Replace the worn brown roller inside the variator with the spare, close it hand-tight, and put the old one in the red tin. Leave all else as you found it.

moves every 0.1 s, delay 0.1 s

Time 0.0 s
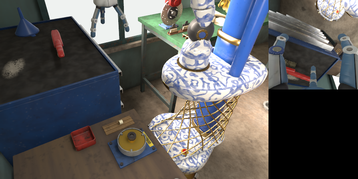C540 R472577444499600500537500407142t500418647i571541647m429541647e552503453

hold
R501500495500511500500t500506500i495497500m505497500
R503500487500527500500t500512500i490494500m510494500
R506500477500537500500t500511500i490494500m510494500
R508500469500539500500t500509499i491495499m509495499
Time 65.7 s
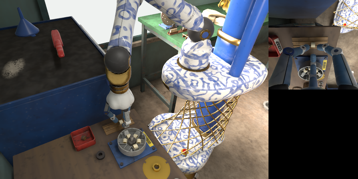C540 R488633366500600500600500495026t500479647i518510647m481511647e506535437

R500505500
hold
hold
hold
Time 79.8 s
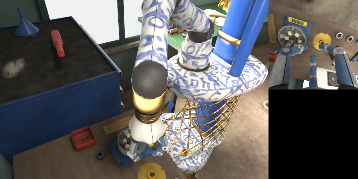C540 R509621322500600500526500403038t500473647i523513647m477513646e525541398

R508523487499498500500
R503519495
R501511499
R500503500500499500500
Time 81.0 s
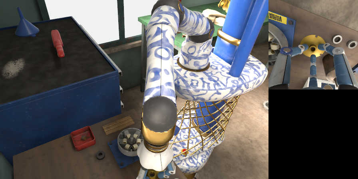C540 R512637318500600500528500404032t500476646i520512646m479512646e524548394

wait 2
Rt500499500
R500501500
hold
Rm498501501
Rt500502500i499499501m501499501
Rt500505500i497498500m503498500
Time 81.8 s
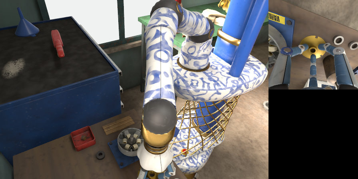C540 R512638318500600500528500404033t500475647i521512646m479512646e524549394

Ri496498500m504498500
Rt500505500i496497500m505498500
Rt500503500i496498500m504498500
Rt500499500i496498500m504498500
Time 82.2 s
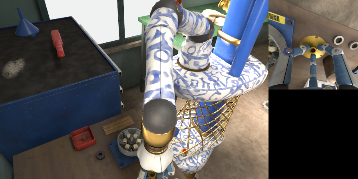C540 R512638318500600500528500404025t500480647i518510646m483510646e524549394

Rt500499500i496498500m500499500
Rt500503499i498499499m502498499
Rt500508497i493496496m508496496
Rt500512495i488493493m513493493
R500500500t500512495i487493493m514492493
R500494500
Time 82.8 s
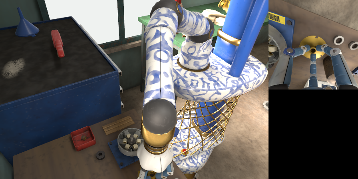C540 R512638318500600500528500404019t500482646i515509646m485509646e524549394

R500485500
R500473500
R499466502500501500500
R493462511500502500500
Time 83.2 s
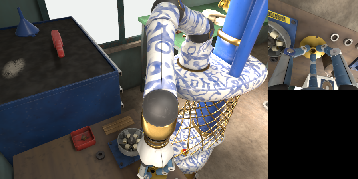C540 R512630318500600500528500404019t500482646i515509646m485509646e524547395

R487462522500502500500
R480475533500502500500
R476490540500502500500
R476499540501502500500e488485531
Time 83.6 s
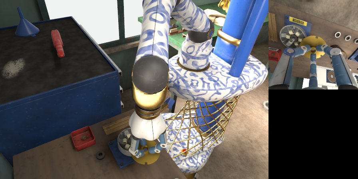C540 R504617331500600499525499403019t500482646i515509646m485509646e522534408

R480502534501503499500
R486505523
R491507514501502500500
R496505507
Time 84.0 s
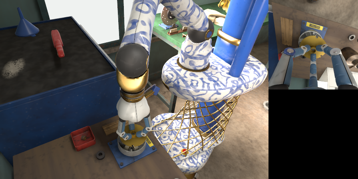C540 R498619341500600499522499402019t500482646i515509646m485509646e519531416

hold
R500499500
hold
R500500500
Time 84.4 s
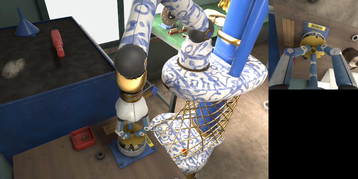C540 R497620343500600500521500402019t500482646i515509646m485509646e519531416

R500501500500499500500
R500503500
R500504500
R500505500
